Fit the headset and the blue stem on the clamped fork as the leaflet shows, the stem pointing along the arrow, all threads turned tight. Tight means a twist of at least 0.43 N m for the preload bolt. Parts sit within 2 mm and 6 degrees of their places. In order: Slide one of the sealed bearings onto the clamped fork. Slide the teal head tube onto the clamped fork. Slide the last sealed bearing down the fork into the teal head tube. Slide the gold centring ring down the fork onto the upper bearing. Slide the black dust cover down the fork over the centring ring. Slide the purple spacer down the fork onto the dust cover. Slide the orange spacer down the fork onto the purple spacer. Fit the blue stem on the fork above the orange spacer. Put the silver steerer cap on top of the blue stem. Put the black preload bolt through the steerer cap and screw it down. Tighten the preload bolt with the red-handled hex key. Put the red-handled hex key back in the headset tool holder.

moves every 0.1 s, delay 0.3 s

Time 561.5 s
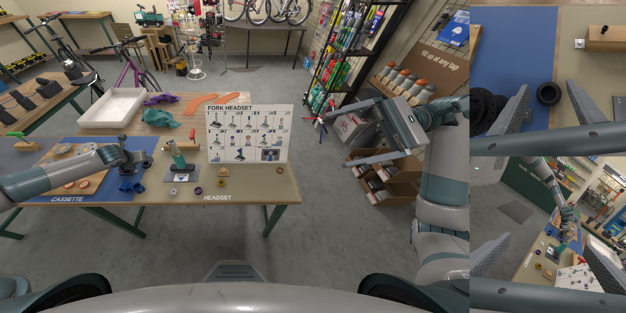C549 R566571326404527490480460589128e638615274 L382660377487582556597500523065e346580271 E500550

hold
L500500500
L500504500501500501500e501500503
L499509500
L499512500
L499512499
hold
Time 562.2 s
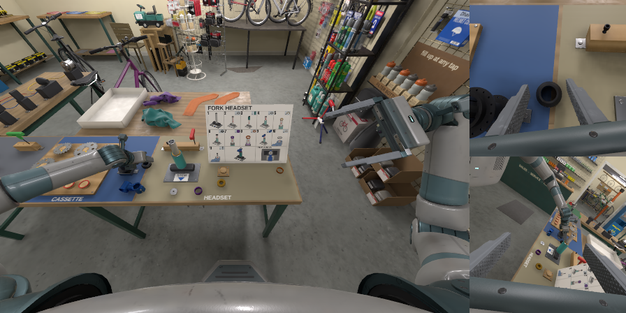C549 R566571326404527490480460589128e638615274 L382662378486581557597500523065e346580272 E500550

L500503499
hold
hold
L501499499501500500472
hold
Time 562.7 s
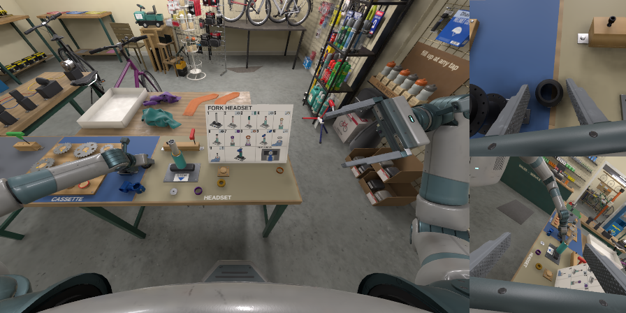C549 R566571326404527490480460589128e638615274 L381666378486581557597500523065e347581273 E500550

hold
L500499499500500500500
L500496499
L502485499500502500500
L506470499500505500500
L515455498500508500500
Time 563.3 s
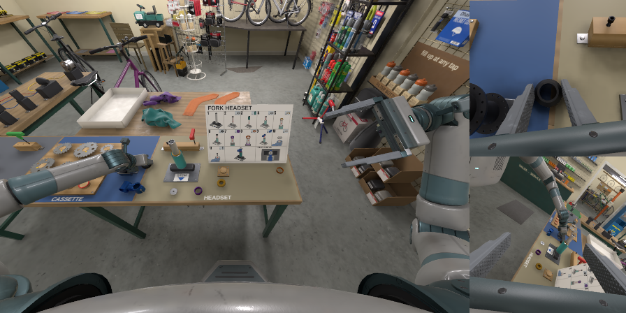C549 R566571326404527490480460589128e638615274 L382666378486581557597500523048e347582273 E500550

L524445496500511500500
L530439495500513500500
L533438495500515500500
L534438494500515500500e496477503
L535440494500515500500e498478506
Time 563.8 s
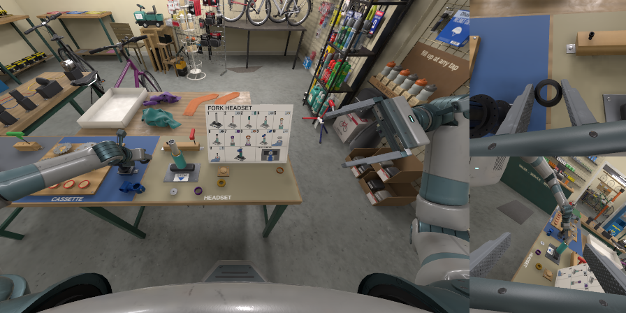C549 R566571326404527490480460589128e638615274 L386652377491581558599500515048e344576271 E500550

L537440493500515499500
L540443493499515499500
L546448492500514500500
L552456491500514500500
L558471490500514500500
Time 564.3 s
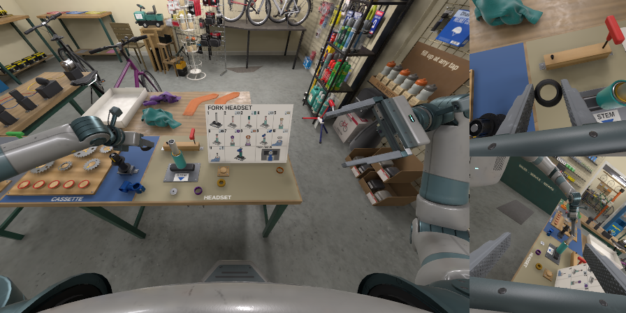C549 R566571326404527490480460589128e638615275 L401625375504581559600501493048e342566272 E500550

L559486490500514500500
L551501491500510500500e515507528
L538508493500506499500
L521507496
L509504497
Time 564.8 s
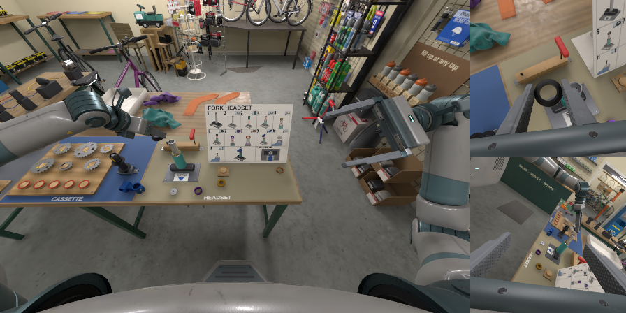C549 R566571326404527490480460589128e638615275 L424609372516581556596501472048e346564282 E500550

hold
hold
hold
hold
L500501499
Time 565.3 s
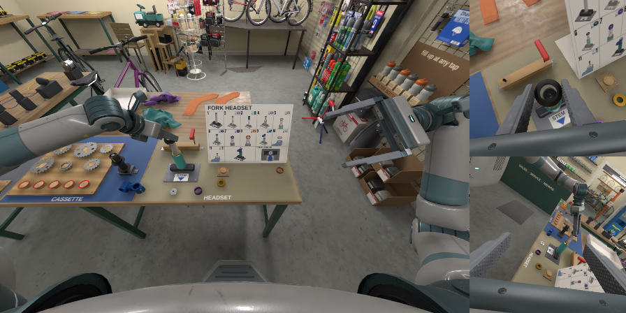C549 R566571326404527490480460589128e638615274 L434611370520581555594500467048e350566287 E500550

L500503499
L500505498
L499505499
L499505499
L500505499
L500505498
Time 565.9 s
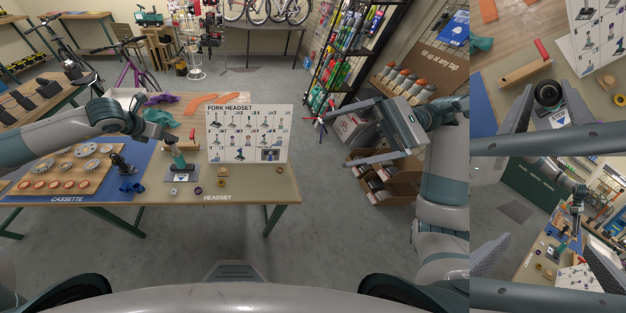C549 R566571326404527490480460589128e638615274 L434613370520581555594500467048e350567287 E500550

L500505498
L500505499
L500505499
L499506499
L499505499
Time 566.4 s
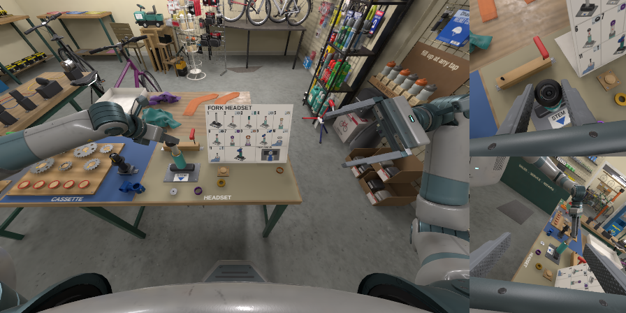C549 R566571326404527490480460589128e638615274 L434615370520581555594500467048e350568287 E500550

hold
hold
hold
L499510499
L499520499500500501500
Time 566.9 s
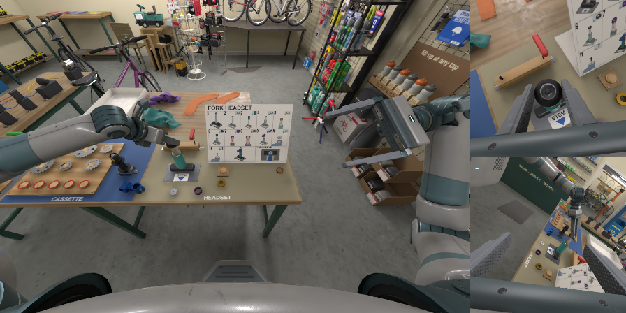C549 R566571326404527490480460589128e638615274 L434618370520581555594500467048e350569286 E500550

L499529499
L499531499
L499526499
L499519498e501506499
L499513499
L499510499
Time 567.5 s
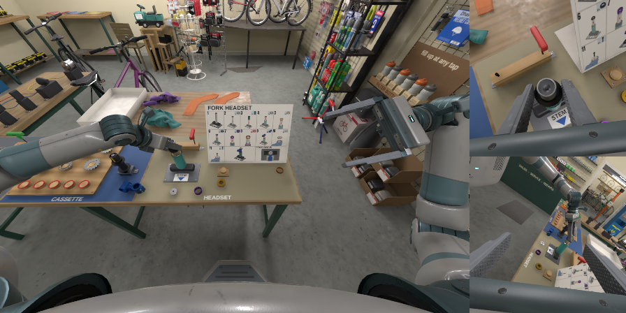C549 R566571326404527490480460589128e638615274 L434626370519581555594500467048e350573286 E500550

hold
hold
hold
L499499499500500500500
hold
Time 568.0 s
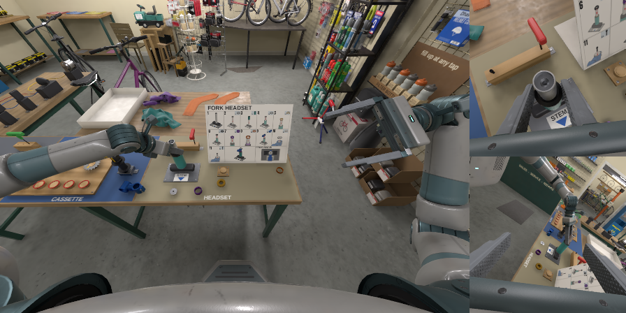C549 R566571326404527490480460589128e638615275 L434632371519581556594500467048e350575285 E500550

hold
hold
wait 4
L500499499500500500515
hold
hold
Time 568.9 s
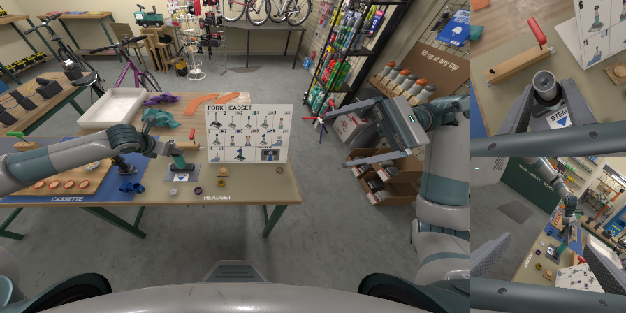C549 R566571326404527490480460589128e638615274 L434632370519581556594500467048e350575285 E500550

L498497492
L494493483
L494492470499502500500
L498494460499504500500
L507503455498506501500
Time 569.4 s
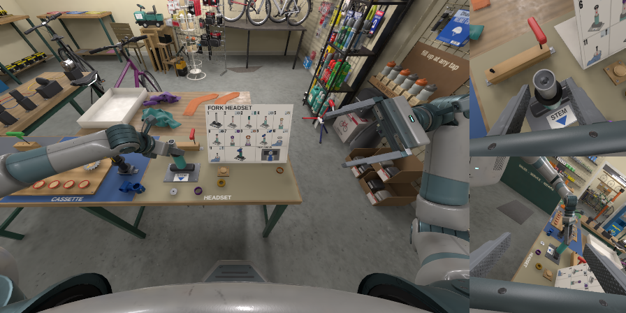C549 R566571326404527490480460589128e638615274 L433632369519581555594500467063e350575285 E500550

L519514455497507501500
L529525459497508501500
L535532464497508501500e511521511
L537537468497508501500
L537539471497508501500
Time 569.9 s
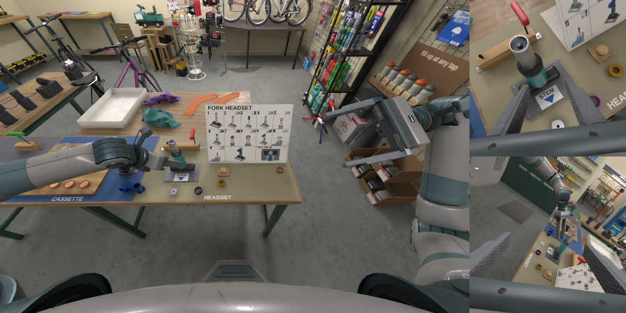C549 R566571326404527490480460589128e638615275 L436633352522582552592500460063e346574277 E500550

L535540476497508501500
L533541481498508501500
L526537489498506501500
L519531496499504501500e516520511
L511519500
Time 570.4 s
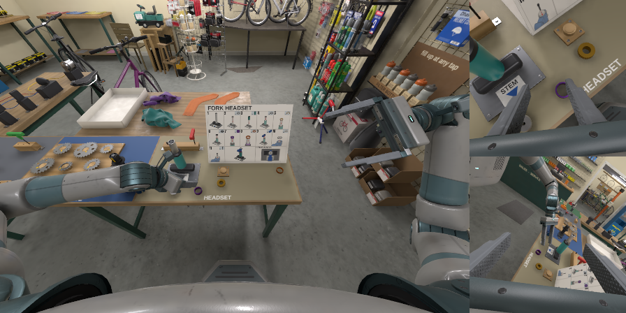C549 R566571326404527490480460589128e638615274 L452650340527585545586500449063e352586282 E500550

L505510500
hold
L499500499
hold
hold
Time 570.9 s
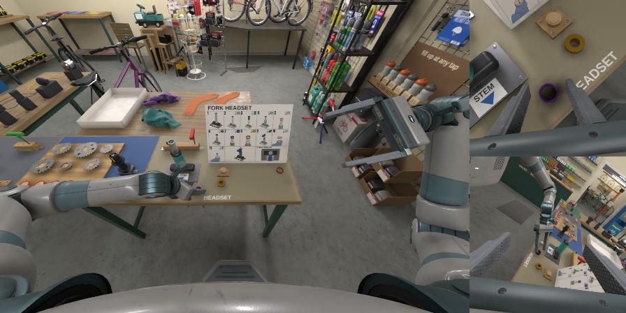C549 R566571326404527490480460589128e638615274 L459661339528586543584500445063e359594286 E500550

hold
hold
L499499500
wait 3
L500504499
L500509499
L500513499
L500511500
